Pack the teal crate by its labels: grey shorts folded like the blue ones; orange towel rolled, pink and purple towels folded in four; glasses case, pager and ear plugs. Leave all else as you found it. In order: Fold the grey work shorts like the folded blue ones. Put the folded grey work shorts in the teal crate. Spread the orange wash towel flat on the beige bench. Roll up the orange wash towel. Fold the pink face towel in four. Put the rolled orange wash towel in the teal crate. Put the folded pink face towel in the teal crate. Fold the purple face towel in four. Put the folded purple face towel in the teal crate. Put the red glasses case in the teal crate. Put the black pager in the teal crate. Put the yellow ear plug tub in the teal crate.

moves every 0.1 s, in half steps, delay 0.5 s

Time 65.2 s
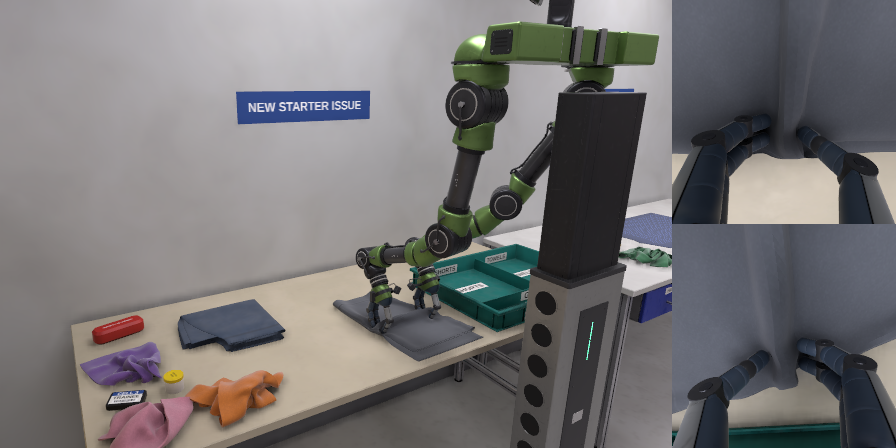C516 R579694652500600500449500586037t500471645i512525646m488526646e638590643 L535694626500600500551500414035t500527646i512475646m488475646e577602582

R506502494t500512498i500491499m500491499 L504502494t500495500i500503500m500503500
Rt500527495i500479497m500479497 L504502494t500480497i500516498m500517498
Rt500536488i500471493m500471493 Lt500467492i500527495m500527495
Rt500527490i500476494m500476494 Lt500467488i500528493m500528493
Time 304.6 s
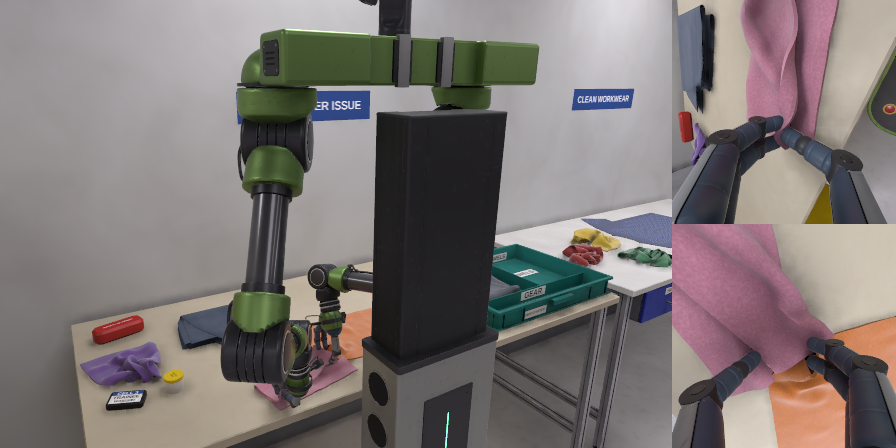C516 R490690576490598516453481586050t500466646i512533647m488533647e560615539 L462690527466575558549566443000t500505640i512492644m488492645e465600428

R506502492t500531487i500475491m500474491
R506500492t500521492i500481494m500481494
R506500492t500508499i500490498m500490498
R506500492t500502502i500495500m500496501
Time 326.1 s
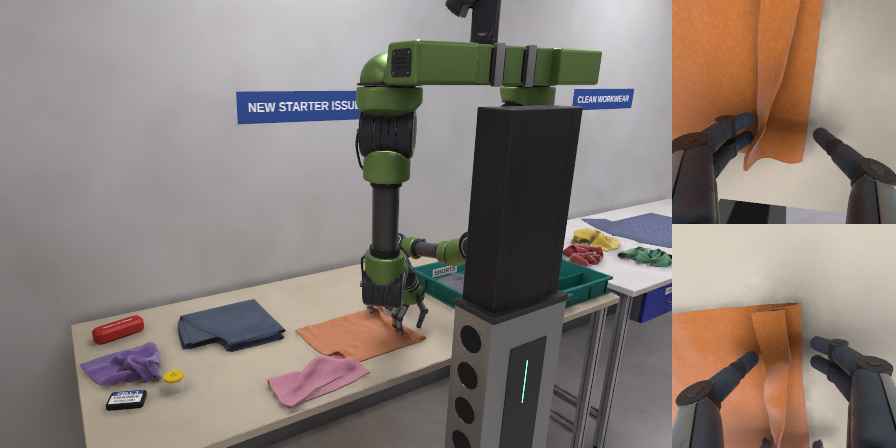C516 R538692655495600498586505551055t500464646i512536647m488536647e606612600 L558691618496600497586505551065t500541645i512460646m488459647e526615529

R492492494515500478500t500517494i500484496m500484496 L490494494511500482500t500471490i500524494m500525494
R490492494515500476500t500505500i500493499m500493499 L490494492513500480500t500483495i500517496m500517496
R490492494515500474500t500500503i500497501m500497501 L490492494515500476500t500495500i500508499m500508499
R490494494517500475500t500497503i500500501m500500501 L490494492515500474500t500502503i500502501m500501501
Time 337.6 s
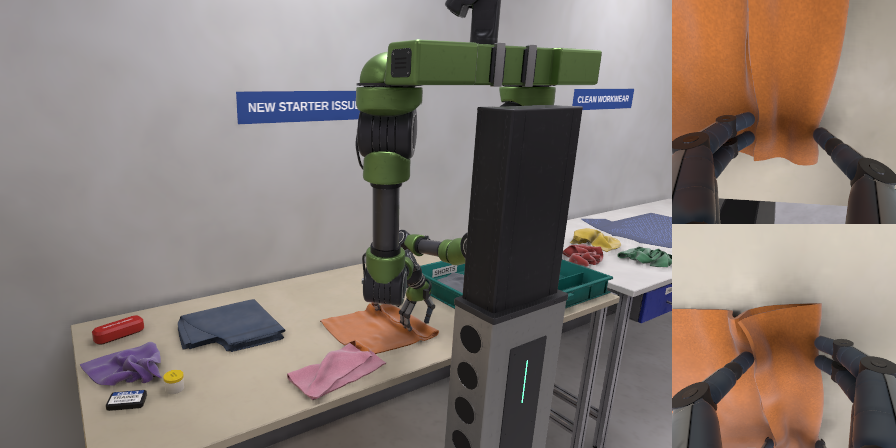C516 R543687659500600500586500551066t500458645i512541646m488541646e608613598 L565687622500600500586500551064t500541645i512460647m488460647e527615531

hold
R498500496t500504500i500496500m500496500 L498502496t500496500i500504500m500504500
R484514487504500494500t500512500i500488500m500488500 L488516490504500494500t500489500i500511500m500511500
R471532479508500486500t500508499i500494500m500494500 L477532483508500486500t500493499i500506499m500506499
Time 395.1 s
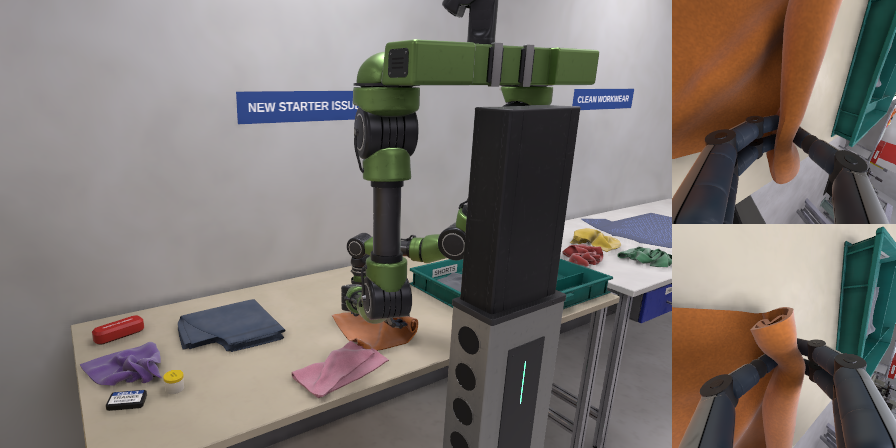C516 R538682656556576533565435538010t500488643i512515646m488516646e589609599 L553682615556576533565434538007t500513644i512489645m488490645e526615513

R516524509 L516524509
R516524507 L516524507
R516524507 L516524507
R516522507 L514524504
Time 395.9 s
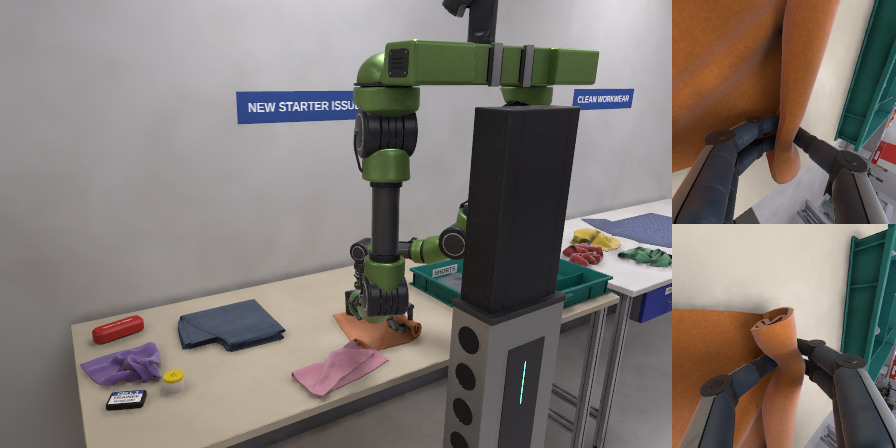C516 R541687658556576533565435538010t500488643i512515647m488516646e590609600 L556687617556576533565434538007t500513644i512489645m488490645e525615516

hold
R498498498498500504500 L500500498496500508500
R494498496496500508500 L498498496489500516500
R494498496494500510500t500503499i500495498m500494498 L496498496487500524500t500495498i500502500m500502500
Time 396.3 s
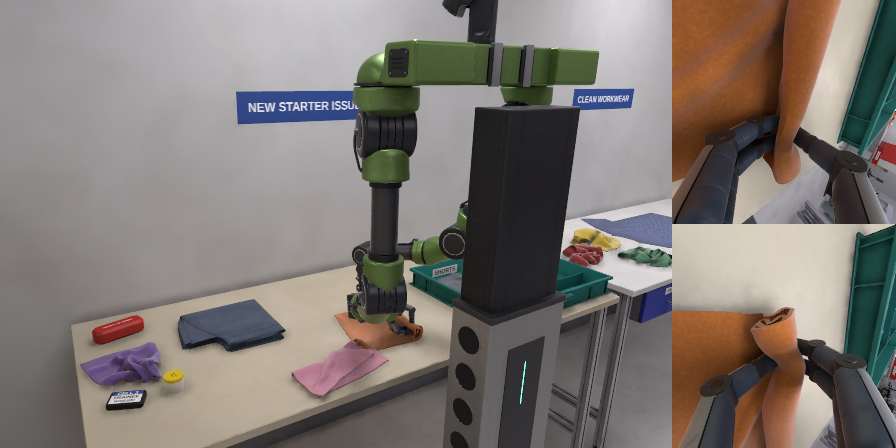C516 R543690659556576533565435538010t500488643i512515647m488516646e590609600 L558690618556576533565434538007t500513644i512489645m488490645e525615518

R492498494494500514500t500496501i500501499m500500499 L494496494485500526500t500502500i500496501m500496501
R488496492489500520500t500488502i500509500m500508500 L486494492485500526500t500511501i500488501m500488502
R482494487485500526500t500492502i500505500m500505500 L480492487485498526500t500506501i500493501m500493501
R478492485485500524500t500488501i500509500m500510500 L478492485489498520500t500511501i500489501m500489501
R478494485489500520500t500494500i500504500m500505500 L478494485491500516500t500504500i500496500m500495500
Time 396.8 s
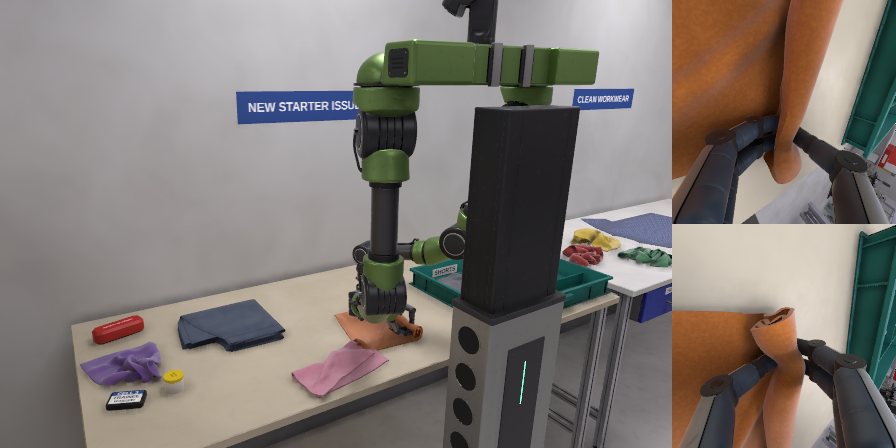C516 R542690658554578532567437539010t500488643i512515646m488516646e591609600 L557690617553579531568439540007t500513644i512489645m488490645e525615518

R478494485492500514500t500495500i500505500m500505500 L478494485494500512500t500506500i500494500m500494500
R480494485494500512500t500498500i500503500 L478494487494500512500
R478494485494500512500 L478494487494500512500m500497500
R478494485494500512500t500499500i500502500m500501500 L478496485494500512500t500502500i500498500m500498500
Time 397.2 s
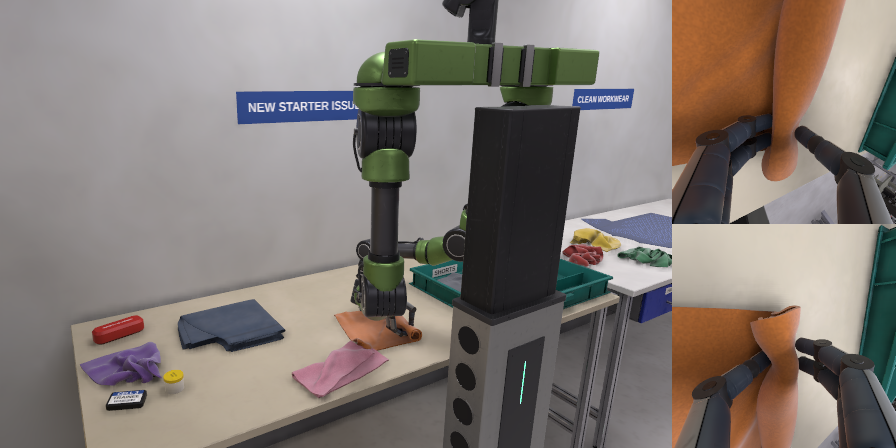C516 R539690657544586526574449544028t500477645i512522646m488522646e594610599 L554690615539589523576454545025t500522646i512480647m488480647e524615515

R478496485492500512500t500499500m500501500 L480496485494500512500
R480496485492500514500 L480496485492500512500m500499500
R480496487492500514500 L480496485492500514500
R480496485492500514500 L478498487492500514500i500499500
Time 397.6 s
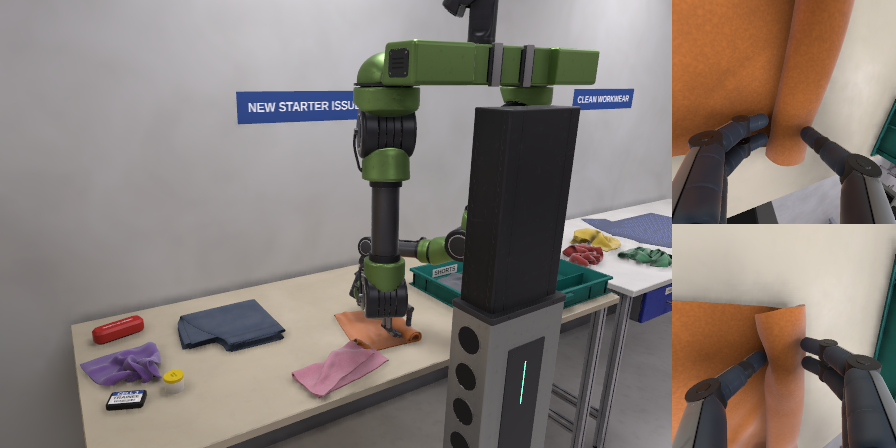C516 R535689654538590522578456545038t500472645i512527647m488527646e595611599 L550689613533592520579461547036t500527646i512474647m488474647e525615513

R480496485492500514500 L480498485492500514500
R480496487492500514500t500499500i500501500m500501500 L480496487492500514500t500501500i500498500m500498500
R482492487492500514500 L482492487492500514500i500499500
R484488489492500514500t500498500i500502500m500502500 L484486489494500514500t500502500i500498500m500498500
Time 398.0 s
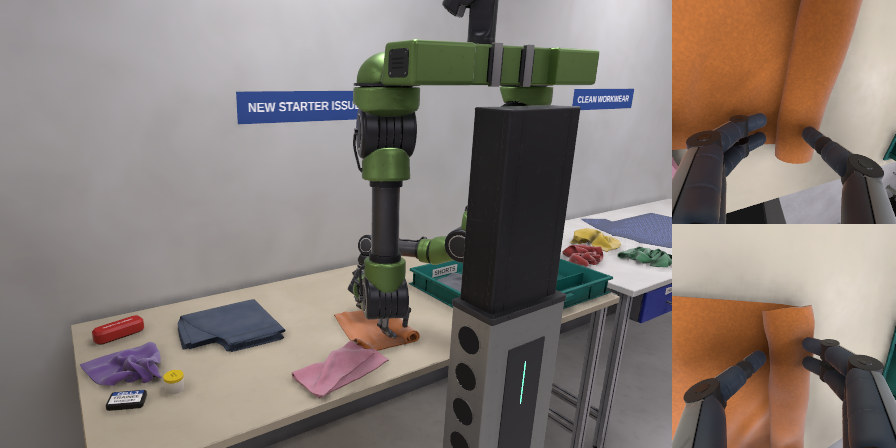C516 R532689652531593518580464547039t500471645i512528647m488528646e595611599 L547688611527595516582468548039t500529646i512473647m488473647e525615512

R486482490492500514500 L486482490494500514500
R488480490491500516500t500497500i500503500m500503500 L488480490494500514500t500503500i500497500m500497500
R494472494491500516500 L492472494492500514500
R500464496491500516500t500496500i500504500m500504500 L498464496492500514500t500504500i500496500m500496500
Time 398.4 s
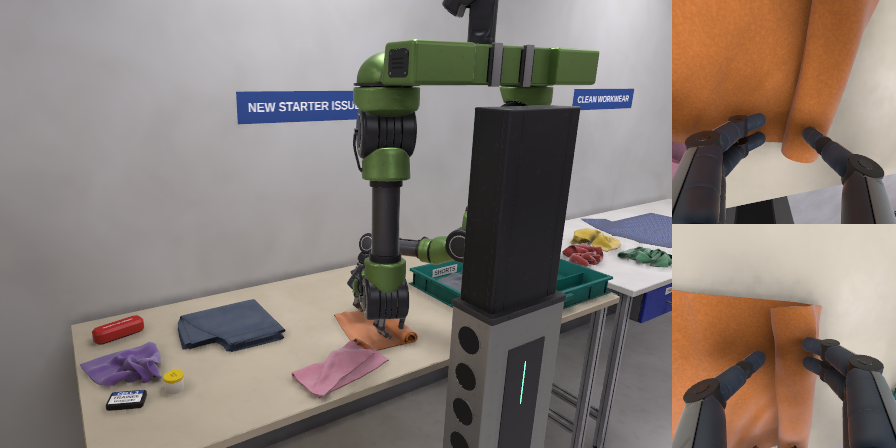C516 R528688650525596514582471549040t500471645i512528647m488528646e595611599 L544688609521597512583476550040t500529646i512472647m488472647e525615511

R502456500491500516500 L502458500489500516500
R504458500491500516500i500502500 L504458500491500516500t500502500i500498500
R504468500494500512500 L504468500
L502482500496500506500
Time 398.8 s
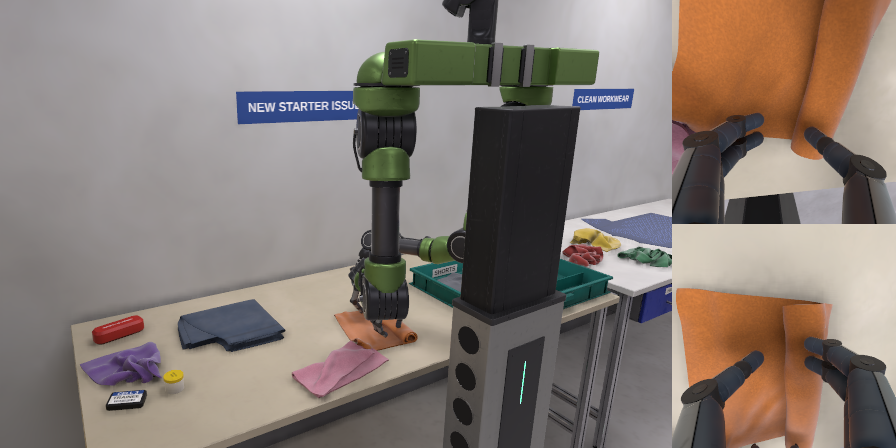C516 R526686649517598510584480550045t500469645i512531647m488530646e596611598 L541686608514599509585484550045t500531646i512470647m488470647e525615510

hold
hold
hold
hold
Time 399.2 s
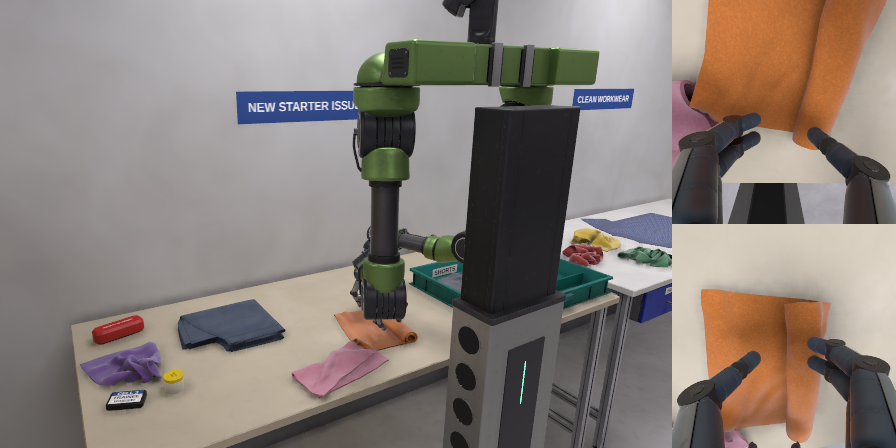C516 R526679649507600505586491551051t500465645i512533647m488533646e600612597 L541679608505600503586494551051t500534646i512467647m488467647e524615511

R512500504498500502500t500505500i500495500m500495500 L516500507t500495500i500505500m500505500
R522502511498500504500t500509500i500491500m500491500 L532502515500500502500t500491500i500509500m500509500
R531504517496500506500t500512500i500488500m500488500 L543504523t500491500
R533506519496500506500t500503500i500498500m500498500 L547504526498500504500t500496499i500503499m500503499
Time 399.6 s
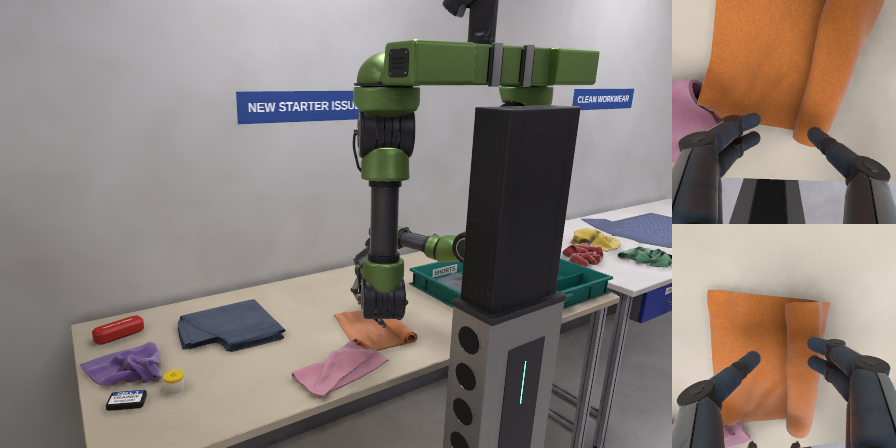C516 R526678649506600504586492551051t500465645i512533647m488533646e600612597 L541678608504600502586496551051t500535646i512467647m488467647e524615512

R535506519496500506500t500502500i500498500m500498500 L547504526498500504500t500497500i500503500m500503500
R535506519498500506500t500505500i500495500m500495500 L547504526498500504500t500495500i500505500m500505500
R535504517498500506500t500505500i500495500m500495500 L547504526t500496500i500504500m500504500
R533504517498500506500t500505500i500495500m500495500 L545506525500500502500t500495500i500505500m500505500
R528508515t500505500i500495500m500495500 L537510519500500502500t500495500i500505500m500505500
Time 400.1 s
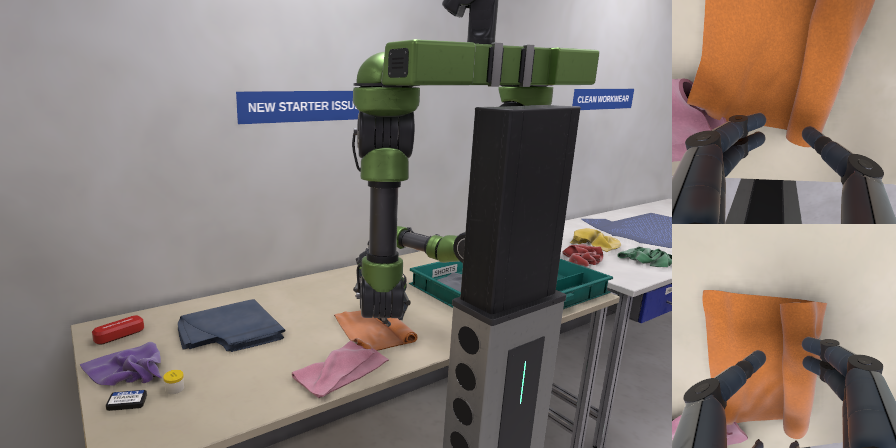C516 R528678650505600503586494551036t500473645i512526647m488526646e602612597 L544678610503600502586496551037t500527646i512474647m488474647e523615514

R524514511t500505500i500495500m500495500 L530514513
R518518509t500505500i500495500m500495500 L522518511t500495500i500505500m500505500
R516520507t500505500i500495500m500495500 L516520509t500495500i500505500m500505500
R508520502t500505500i500495500m500495500 L508520502t500495500i500505500m500505500
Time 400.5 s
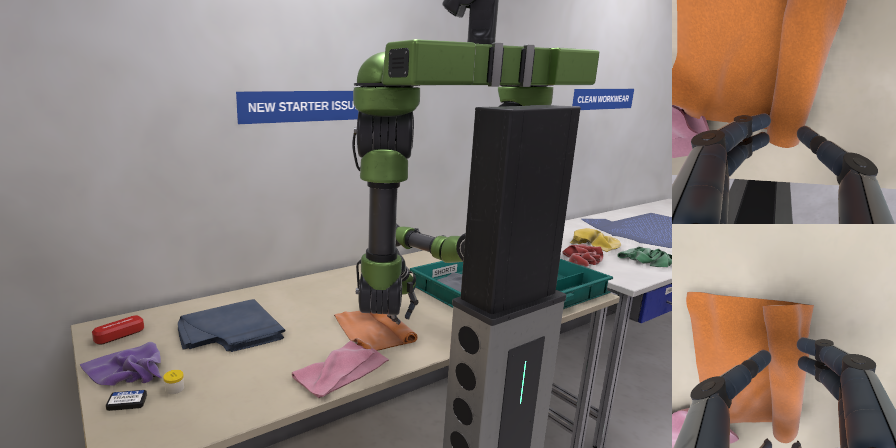C516 R534679654501600501586499551025t500479645i512521647m488521646e605613597 L553679615501600500586499551027t500522645i512478646m488478646e523616521

R502520498t500505500i500495500m500495500 L502520498t500495500i500505500m500505500
R496520496t500505500i500495500m500495500 L496520496t500495500i500505500m500505500
R492520494t500505500i500495500m500495500 L492520494t500495500i500505500m500505500
R488512492t500505500i500495500m500495500 L488512492t500495500i500505500m500505500
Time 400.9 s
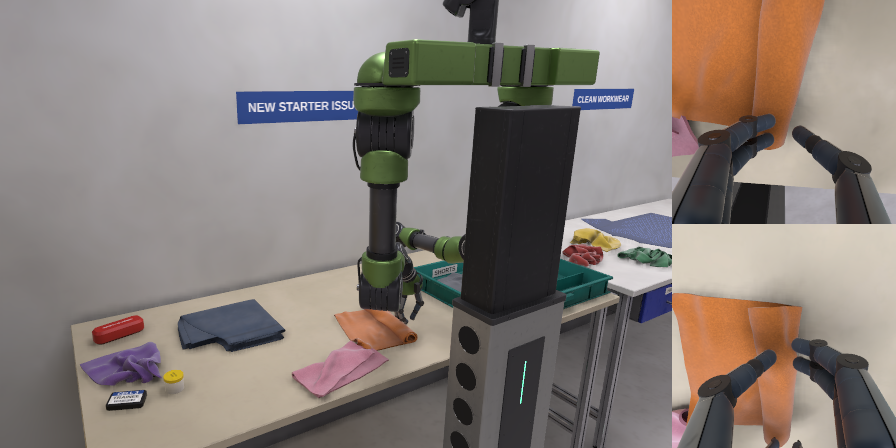C516 R538681656500600500586500551015t500484645i512516647m488516646e606613597 L557681617500600500586500551017t500517645i512483647m488483646e524616524

R484504489t500505500i500495500m500495500 L484506487t500495500i500505500m500505500
R482500487t500505500i500494500m500495500 L480500485t500495500i500505500m500505500
R480496487t500505500i500494500m500495500 L479498483t500495500i500505500m500505500
R480496485t500503499i500497499m500497499 L478496485t500496500i500506500m500505500
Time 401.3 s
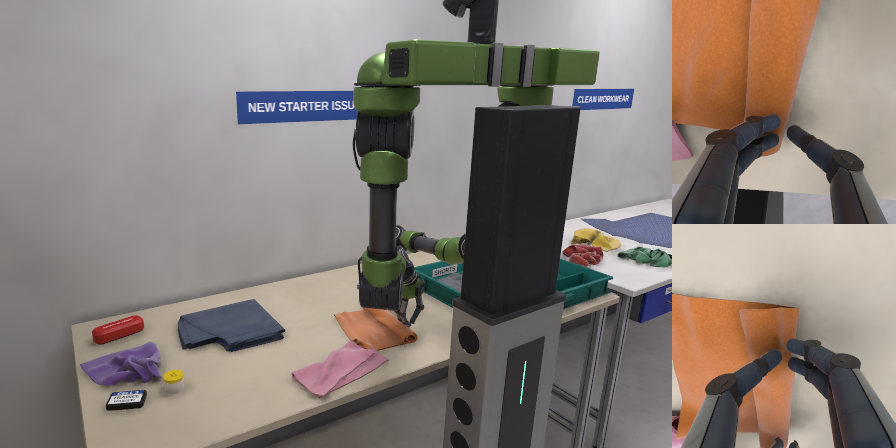C516 R538685656500600500586500551002t500491645i512510647m488510647e605613598 L558685618500600500586500551004t500510645i512489647m488489647e524616525

R478496485t500508496i500493497m500493497 L478496485t500497499i500503499m500503499
R480498485t500512494i500490495m500490495 L478498485t500492496i500507497m500507497
R480498487t500513493i500489495m500489495 L478498485t500488494i500510495m500510495
R480498485t500512494 L478498485t500487493i500510495m500510495
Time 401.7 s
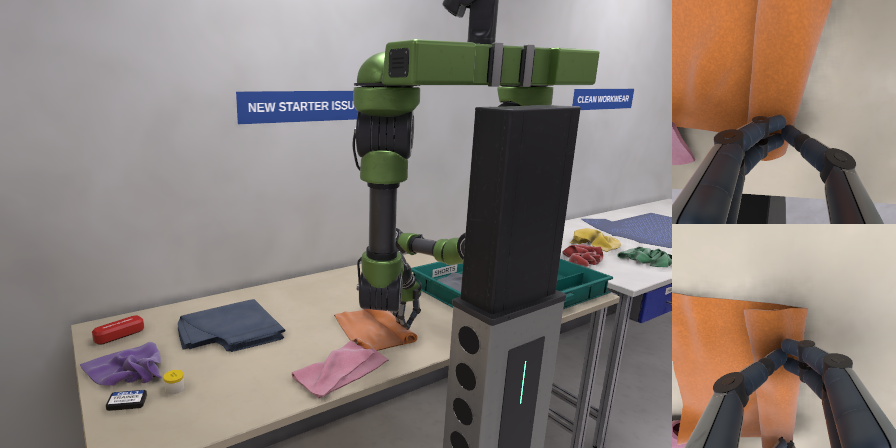C516 R536687655500600500586500551000t500495646i512505647m488505647e604613598 L556687616500600500586500551000t500505646i512494647m488494647e524616524

R480498485 L478498485
R480498485 L478500485
R480498485m500491496 L478500485
R478500485 L478500485t500489495
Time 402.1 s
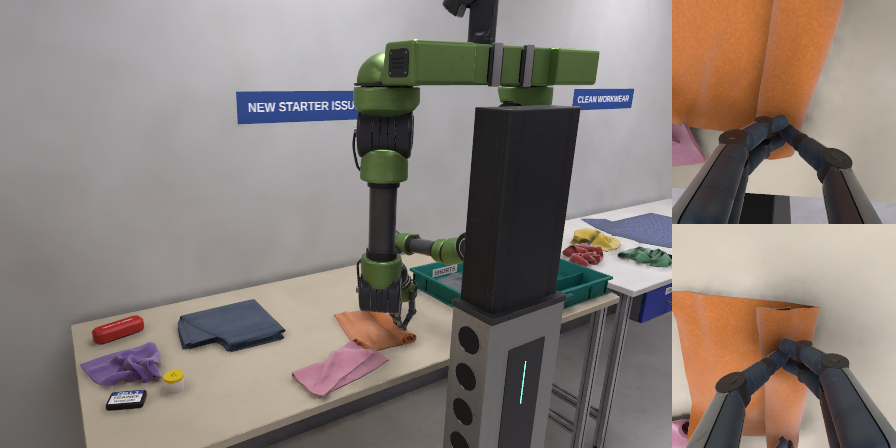C516 R532686653500600500586500551000t500497646i512503647m488503647e603613598 L551686614500600500586500551000t500504646i512496647m488496647e523616520

R478500485 L478500485
R480500487 L478500485
R480500487 L478500485t500501500i500499500m500499500
R480500487 L478502485t500503500
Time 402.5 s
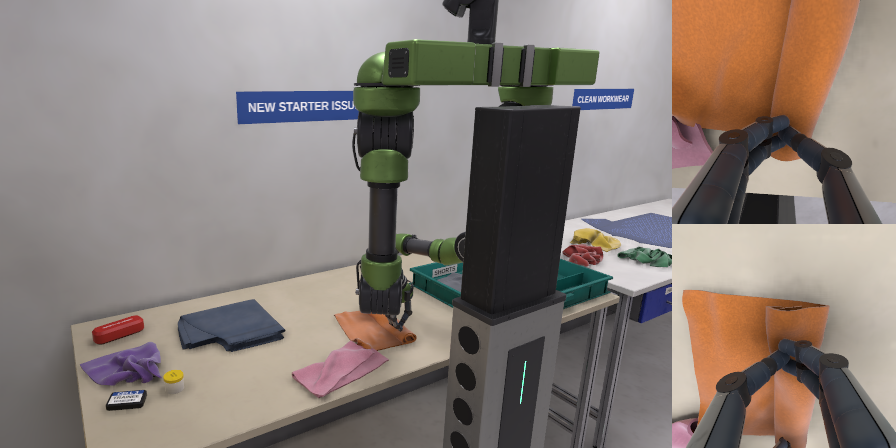C516 R529686651500600500586500551000t500497645i512503647m488503647e602612598 L548686612500600500586500551000t500502645i512497647m488497647e523615518

R480502485t500497500i500501500m500501500 L478502485
R480502485 L478504485
R480500485 L478500485t500496498i500503498m500503498
R484488489t500503499i500498499m500498499 L482488487t500495498i500504498m500504498
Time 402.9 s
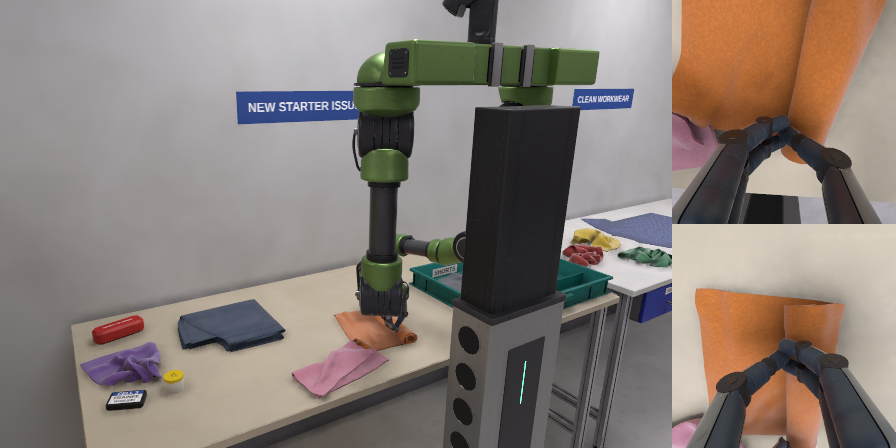C516 R526686649500600500586500551000t500497645i512503647m488503647e601612598 L545686610500600500586500551000t500502645i512497647m488497647e523615516

R492472494t500505498i500496498m500496498 L490472492t500494497i500505498m500505498
R502456498t500505498 L502458498t500494497i500505498
R512452502t500503499i500497499m500497499 L512452504
R512462504t500504499i500497499m500497499 L512462504t500495498i500504498
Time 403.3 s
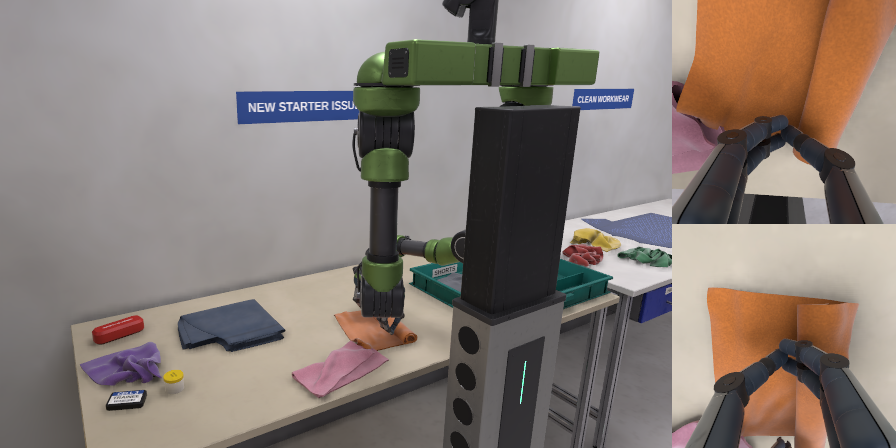C516 R523687647500600500586500551000t500495645i512504647m488504647e599612598 L541687608500600500586500551000t500505645i512496647m488496647e524615514

L508478504
Rt500501499i500499499m500499499
Rt500499500i500500499m500500499
Rt500500499i500499499
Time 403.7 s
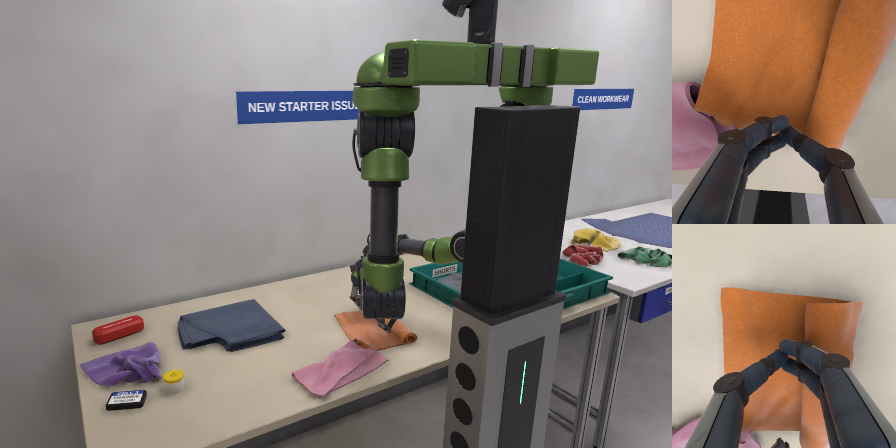C516 R521683646500600500586500551000t500496645i512503647m488503646e599612598 L539683606500600501586500551000t500504645i512497646m488497646e524615512

Rt500506497i500495498m500495498
Rt500508496i500493497m500493497
Rt500509496i500493497m500493497
Rt500507497i500494497m500494498
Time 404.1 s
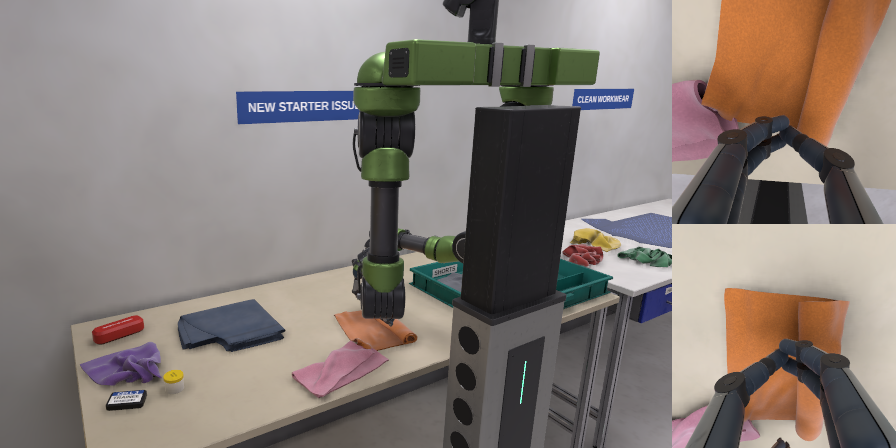C516 R522679647500600500586500551000t500496645i512504647m488504647e600612597 L540679607500600500586500551000t500504645i512497646m488497646e524615512

Rm500495498
Rt500505498i500495498
Ri500496498m500496498
Rt500505498
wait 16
R510500502 L510500502498500502500m500504498
R518502509498500502500t500503499i500497499m500497499 L520502509t500497499i500502499m500502499
R526504513t500494500i500506500m500506500 L528504513498500504500t500506500i500494500m500494500
R528504515498500504500t500495500i500504500m500504500 L530504515498500504500t500505500i500496500m500496500
R530504515498500504500t500487501i500513501m500513501 L529502517498500504500t500513500i500488500m500488500
R530504515498500504500t500495501i500505501m500505501 L530502515498500504500t500505501i500495501m500495501
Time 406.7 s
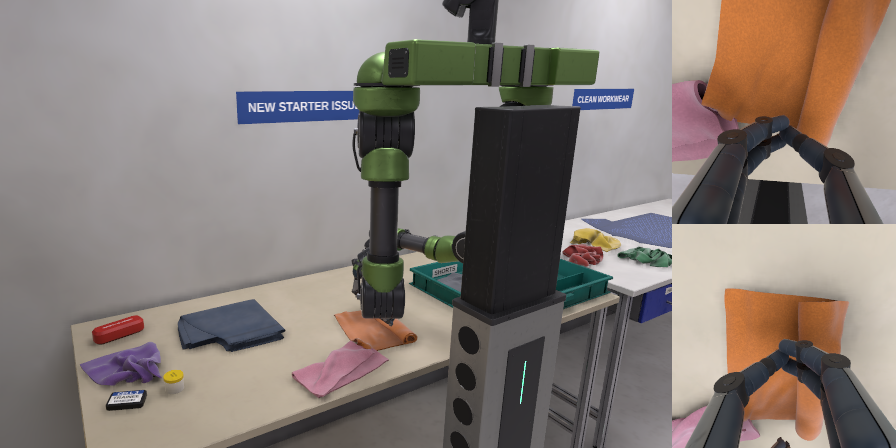C516 R522679647500600500586500551000t500497645i512503646m488503646e600612597 L540679607500600500586500551000t500504645i512497646m488497646e524615512

R530504515t500489500i500511500m500511500 L530504515498500504500t500511501i500489501m500489501
R530502513498500502500t500496500i500503500m500503500 L530504515498500504500t500504500i500495500m500495500
R528502513498500504500t500489500i500511500m500511500 L530504515498500504500t500511500i500488500m500488500
R528502515t500497500i500504500m500504500 L530504515498500504500t500502500i500497500m500497500
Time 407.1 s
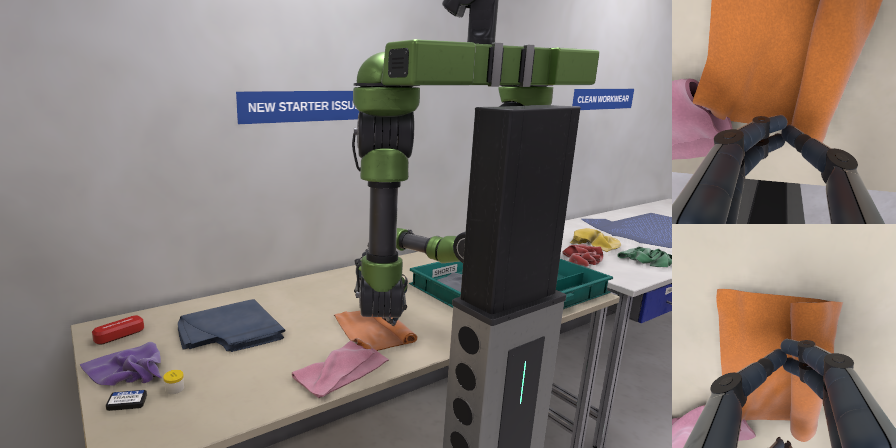C516 R526679649498600499586502551000t500492645i512507646m488507646e602613597 L544679610498600499586503551000t500508645i512493646m488493646e523615516

R528504515498500504500t500490500i500511500m500511500 L530502515498500504500t500509500i500491500m500491500
R528504515t500484500i500516500m500516500 L528502515498500504500t500515500i500485500m500485500
R520502509t500482500i500518500m500518500 L520502511t500518500i500482500m500483500
Li500487500m500487500
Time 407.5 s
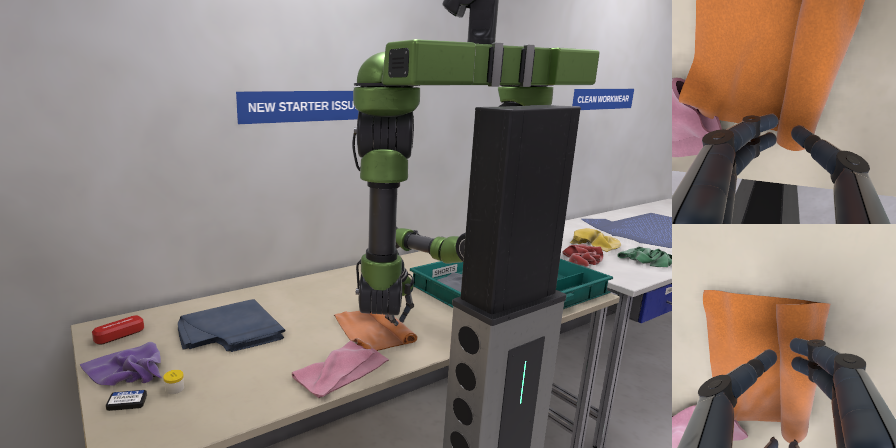C516 R530680651497600498586504551017t500482645i512516647m488516647e604613597 L548680612496600497586505551017t500518646i512484647m488484647e523615519

R504500500 Lt500506500
hold
hold
hold
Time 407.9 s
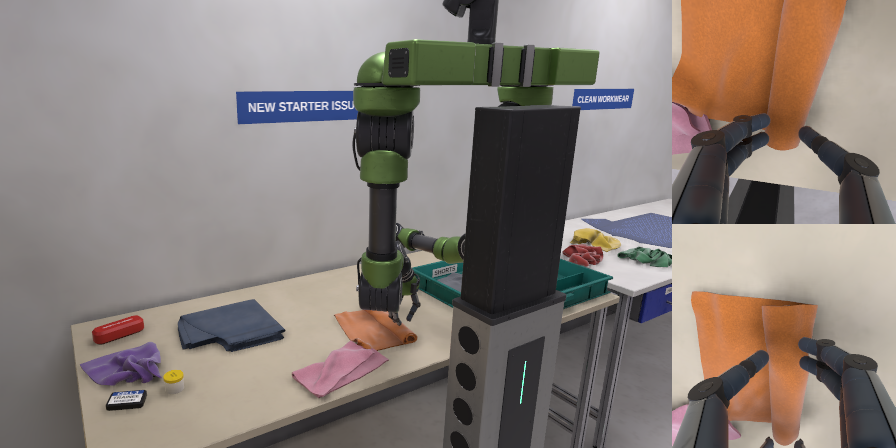C516 R534681654495600497586506551039t500471646i512527647m488527647e605613597 L553681614493600496586508551037t500528646i512474647m488474647e524616523

hold
hold
L498498498
hold
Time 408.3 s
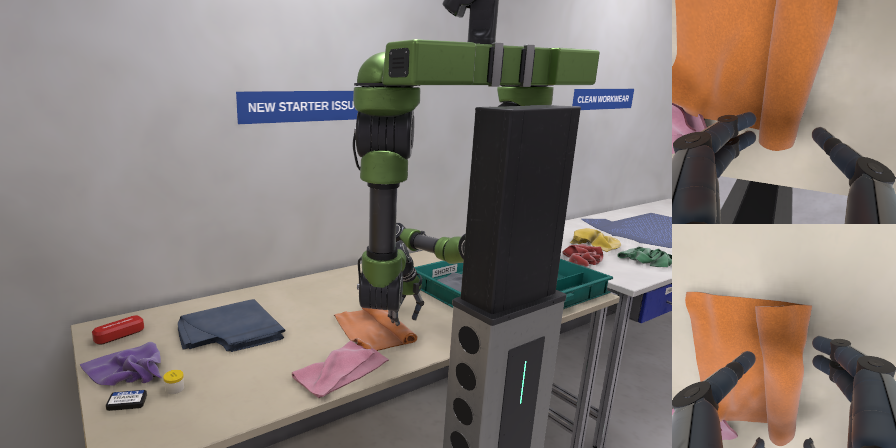C516 R535681654495600497586506551063t500459645i512539647m488539647e605613597 L554681615493600496586508551062t500540646i512461647m488461647e524616525

hold
L500500498
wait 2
R502508500498500506500 L502510498498500506500
R502520500494500512500 L502520498494500512500
R504530500491500516500 L504530500491500516500
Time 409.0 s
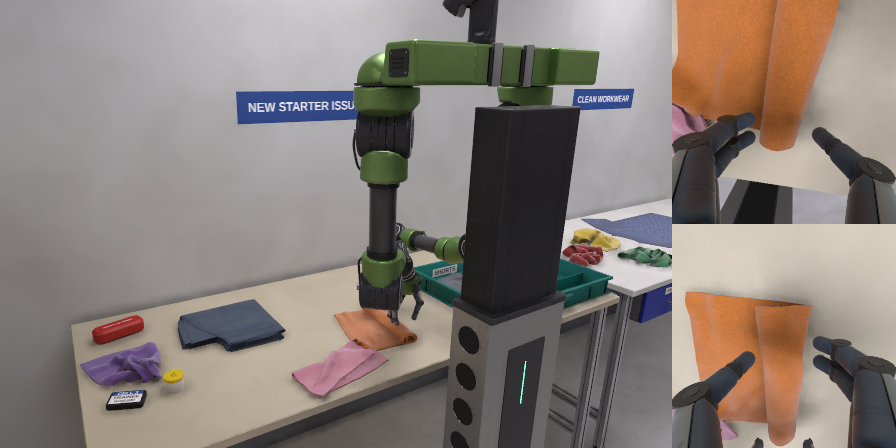C516 R535681654495600497586506551063t500459645i512539647m488540647e605613597 L554681615493600496586508551062t500540646i512461647m488461647e524616525

R504532500489500516500 L504532500489500516500
R504534500489500516500 L504534500489500518500
R504532500491500518500t500501500i500499500m500499500 L502534500489500518500t500499500i500501500m500501500
R502534500491500518500t500504500i500497500m500497500 L502534500491500518500t500496499i500503499m500503499
R502534498491500516500t500503500 L502534498491500516500t500497500i500503500m500503500
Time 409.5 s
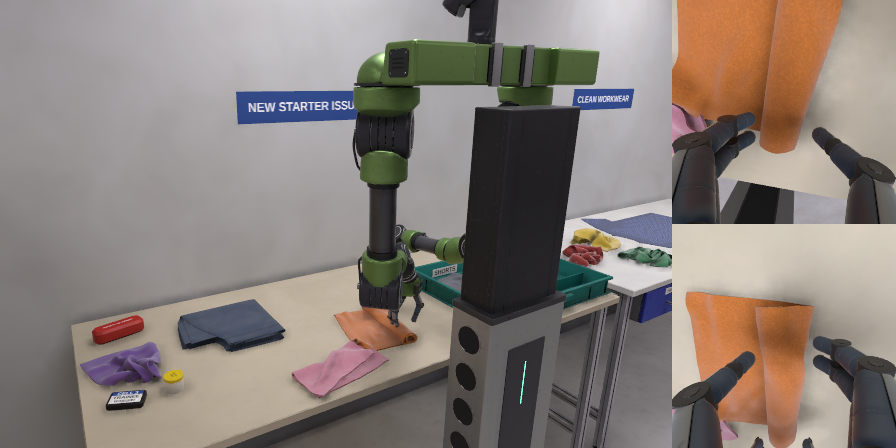C516 R535683654491599495586510551063t500459645i512539647m488540647e606613598 L554683615489599494585513550062t500540646i512461647m488461647e524616526

R498526496t500505500i500495500m500495500 L498526496t500495500i500505500m500505500
R494516494t500503500i500498500m500498500 L496516496496500506500t500497500i500502500m500502500
R492508492t500507499i500495499m500495499 L492508494498500504500t500493499i500505499m500505499
R490506490t500511498i500492499m500491499 L490508492t500490498i500508499m500509499
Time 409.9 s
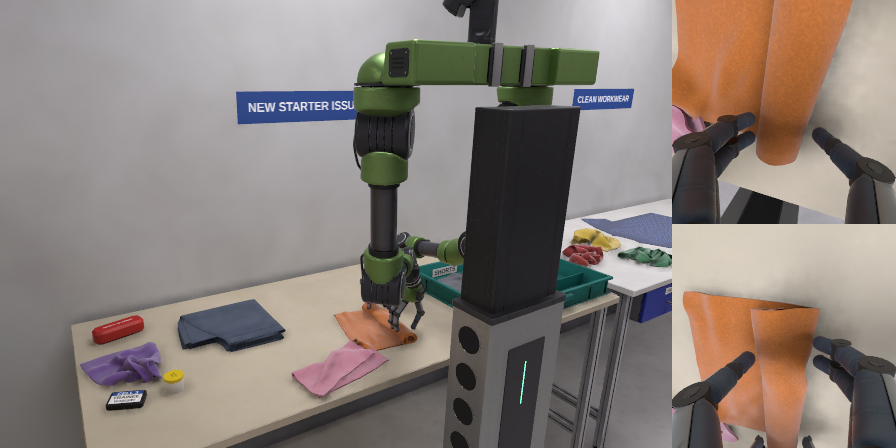C516 R536689655482598489584521550063t500460645i512539647m488539647e606613600 L554689615480597488584524549061t500540646i512461647m488461647e526615531

R488506490502500496500t500512498i500491499m500490499 L488506490t500489498i500509499m500509499
R488502490504500494500t500510498i500492499m500491499 L488502492500500500500t500491498i500509499m500509499
R488498492504500492500t500509499i500493500m500492499 L488498492t500493499i500508499m500508499
R490496492504500494500t500507499i500494500m500493499 L490496492t500494499i500507499m500508499
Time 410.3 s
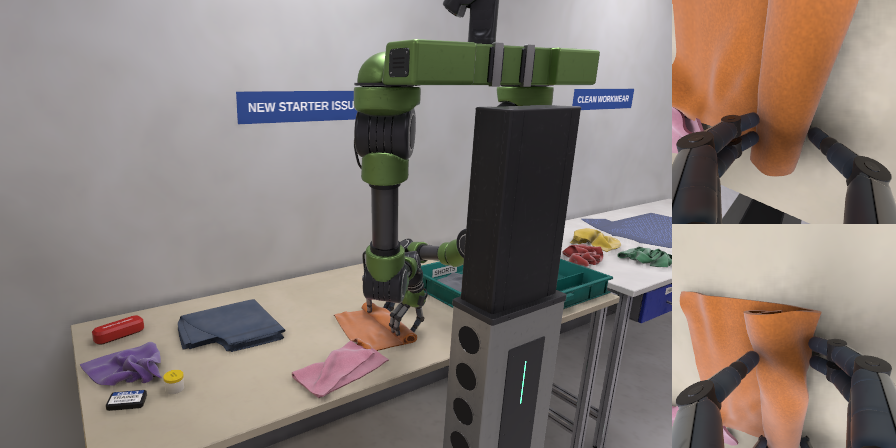C516 R535692654476596486583527549052t500465645i512534646m488535647e605612602 L554692615474595485582530548051t500534645i512466646m488466646e528615535

R492496494t500506499i500494500m500493499 Lt500495499i500506499m500507499
Rt500506499i500494499m500493499 Lt500495499i500506499m500506499
Rt500506499i500494499 Lt500495500m500505500
Rt500506499i500494499m500495499 Lt500495500i500505500m500505500
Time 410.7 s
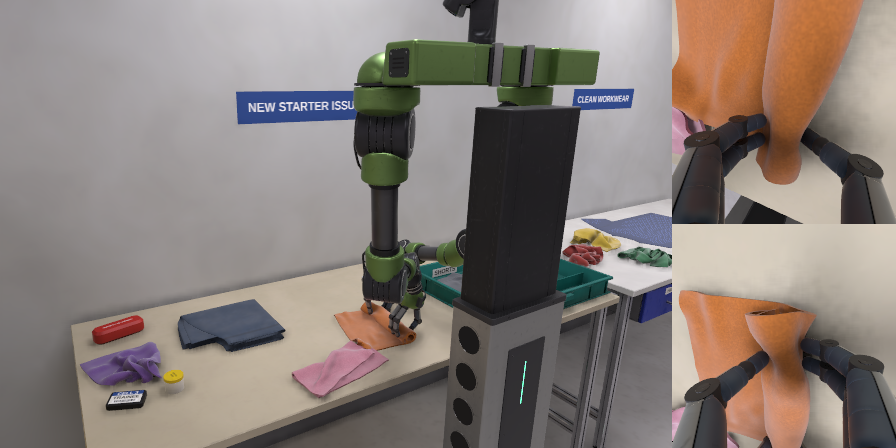C516 R533693653479597488584524549030t500477643i512524645m488525645e604612602 L552693614473595484582531548030t500522643i512475645m488475645e527615534

Rt500506498m500495499 Li500505500m500505500
Rt500507498i500494499m500494499 Lt500496499i500506499m500505499
Lt500495499i500506499m500506499
Li500506499
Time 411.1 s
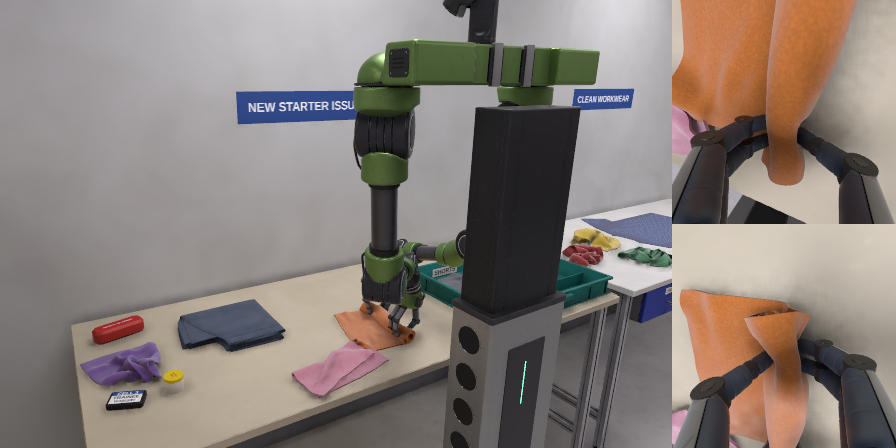C516 R532693653481597489584522550022t500481643i512520645m488520645e604612601 L551693614473595484582531548022t500518642i512480645m488480645e527615533

Lt500495499m500505499
Rt500507498m500495499 Lt500495499i500505499
Li500506499m500505499
Lt500495499
R500496498502500498500i500494499 L498498498504500496500t500494499
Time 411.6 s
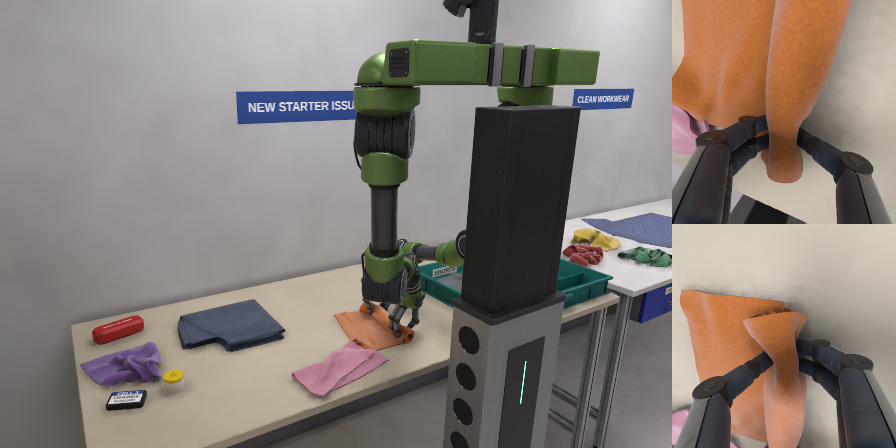C516 R532693653481597489584522550020t500482644i512518645m488518645e604612601 L551693614473595484582531548015t500515643i512483645m488484645e527615533

R498492498504500494500 L496492496508500488500t500494498i500506498m500505499
R496488496506500490500t500508498 L492488494513500480500m500506499
R494484496506500488500m500494499 L490486494515500474500t500493497i500506498
R494484494511500482500 L490486492517500473500t500493498
R492484492515500474500i500494498 L488486492519500469500i500506499
R490486492519500469500t500508498i500493498m500493498 L486486490521500465500
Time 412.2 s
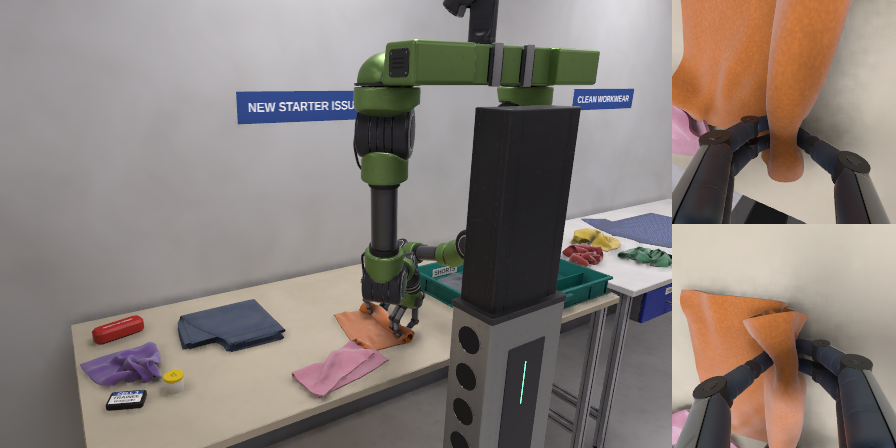C516 R532692653482598490584521550019t500482644i512518646m488518645e604612601 L551692614475596486583528549013t500514644i512484646m488485645e526615532

R490486492521500465500 L486486490521500463500m500506498
R488488492521500463500 L484488489521500463500t500492497i500506498
R488490492523500463500 L484490491523500463500i500506498m500506498
R486492492523500463500t500508498i500492498 L484496489523500463500
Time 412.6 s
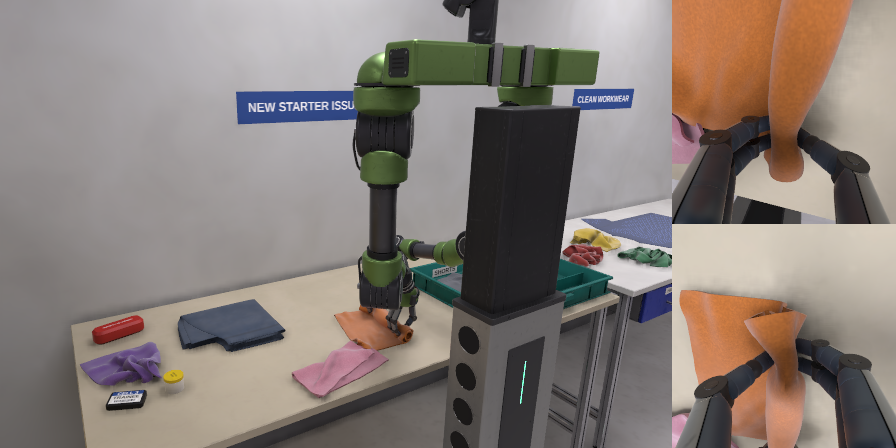C516 R532691652489599494585513551018t500483644i512518646m488518646e604612600 L550691613488599493585514550012t500514644i512485645m488486646e524616526

R488494492523500463500 L484496489523498463500
R488496492523500465500m500492498 L486498490521498465500
R488498492521500467500i500491497 L486500490521500467500
R488502492521500467500 L488502492521500467500
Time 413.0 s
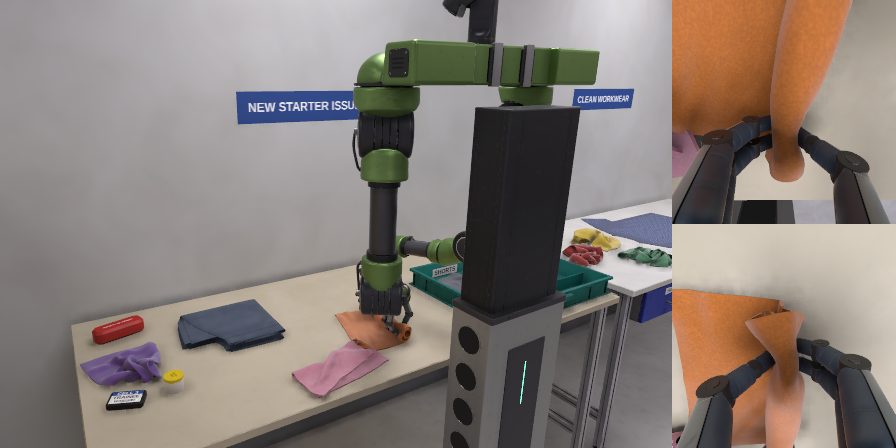C516 R530689651508600504586490551017t500484644i512518646m488518646e601612598 L548689612508600504586491550012t500515644i512486645m488486645e523615517

R488502494521500469500t500508497m500491497 L488504492521500467500
R490504494519500469500 L488506492519500469500
R492504494517500473500 L488506494517498473500
R492506494517500475500 L490506494517498475500
